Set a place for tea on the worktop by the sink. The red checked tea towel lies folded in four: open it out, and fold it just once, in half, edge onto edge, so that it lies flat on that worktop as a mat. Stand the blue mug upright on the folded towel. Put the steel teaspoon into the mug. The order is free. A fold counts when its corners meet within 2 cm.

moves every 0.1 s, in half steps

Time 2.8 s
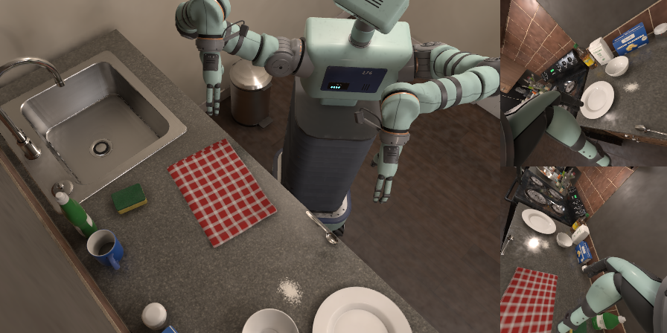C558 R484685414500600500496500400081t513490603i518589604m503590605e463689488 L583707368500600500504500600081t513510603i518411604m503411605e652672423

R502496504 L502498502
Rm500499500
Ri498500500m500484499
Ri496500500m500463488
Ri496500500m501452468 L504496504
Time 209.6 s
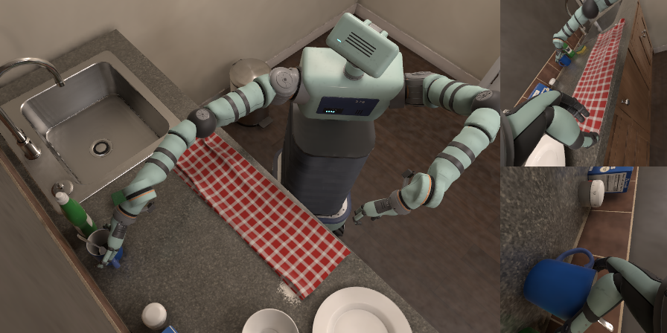C558 R403766346426567496505500400081t513482599i518598599m504597601e470737434 L589755364499600500599501514029t513481605i518440605m504440605e661693417

hold
hold
hold
Rt500505503i500495503m500495503
Rt500510505i500489506m500489505
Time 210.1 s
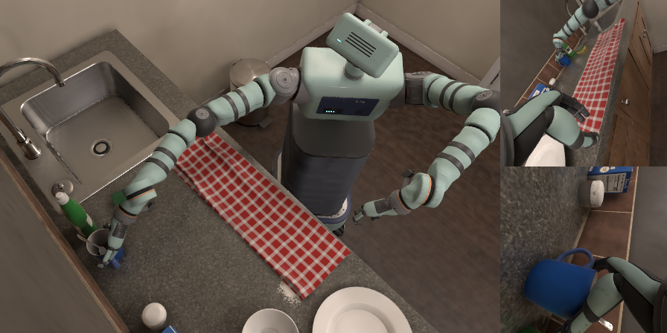C558 R404766346426567496505500400081t513482599i518597599m504597601e470736435 L589755364499600500599501514029t513481605i518440605m504440605e661693417

Rt500511505i500488506m500488504
Rt500503501i500487504m500488502
Rt500498499i500488502m500489501
R504498502i501502499m500488500
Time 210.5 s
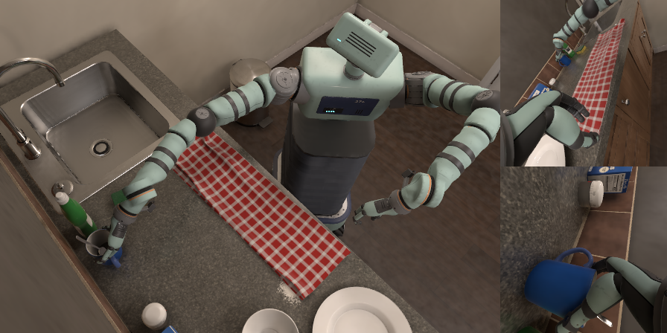C558 R404766346426567496505500400081t513488602i517583606m504582605e470736435 L589755364499600500599501514029t513481605i518440605m504440605e661693417

Rm500488500
Rt500508503i501497501m500499500
Rt500526505i500478502m500498500
Rt501543503i499466500m500492499
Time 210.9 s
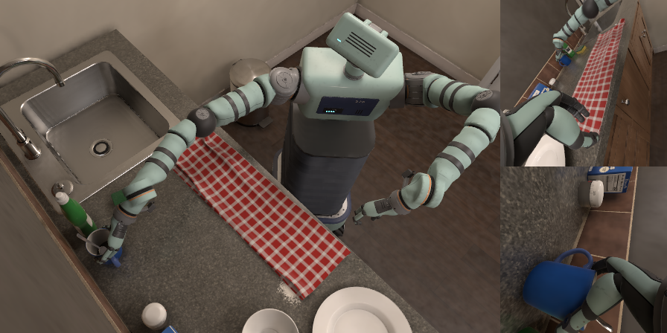C558 R404766346426567496505500400079t512489603i518581606m503580606e470736435 L589755364499600500599501514029t513481605i518440605m504440605e661693417

Rt503546500i499469498m500484498
Rt503543499i499469497m500479497
Rt503543498i500466495m501478496
hold
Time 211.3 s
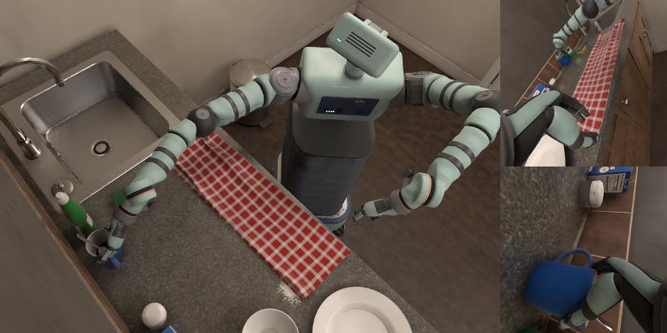C558 R404766346426567496505500400071t512495604i517579606m503579606e470737434 L589755364499600500599501514029t513481605i518440605m504440605e661693417

hold
R510482512
R519464521
R523444535
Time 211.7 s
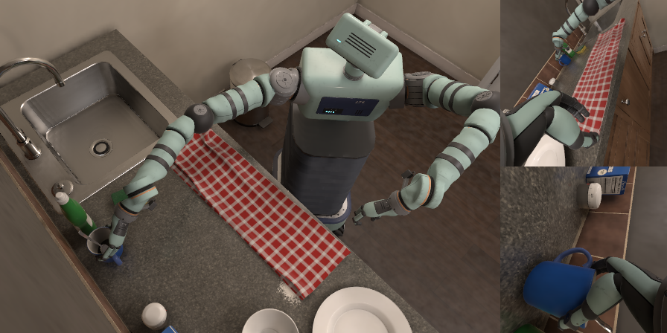C558 R405763348426567497505500400071t513495604i519578605m504579605e468734439 L589755364499600500599501514029t513481605i518440605m504440605e661693417

R531434547
R536444553500490500500
R536462553500480500500
R534478551500472500500
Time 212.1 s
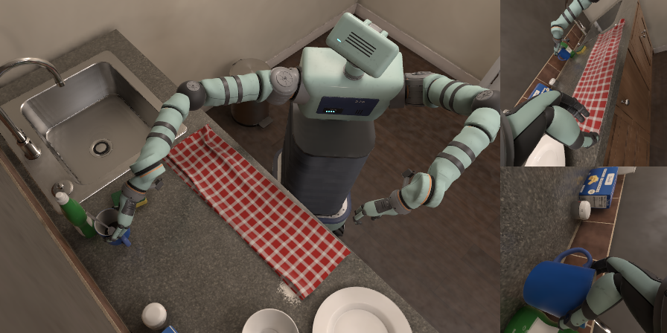C558 R412753358426567491512500401071t513495604i519578605m504579605e461727455 L589754364499600500599501514029t513481605i518440605m504440605e662693417

R530486549500466500500
R530490549500462498500
R534492551500462498500t503543499i497468496m500480497
R534494553500464500500
